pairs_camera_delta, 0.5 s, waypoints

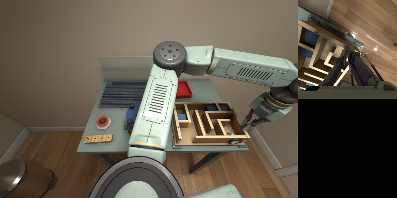R 415 106 494, 0 66 75, 50 65 -57, 4. Base. Head -14 49. Camera 542, 0 -66 -75

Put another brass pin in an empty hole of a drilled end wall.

position x=-1 y=+5 z=+7 rotation rx=+0.0 ry=+0.0 rz=+0.0 grip=+15 | base forward=+0 left=+0 turn_left=+0.0 | head pan=+0.1 tilt=+0.0
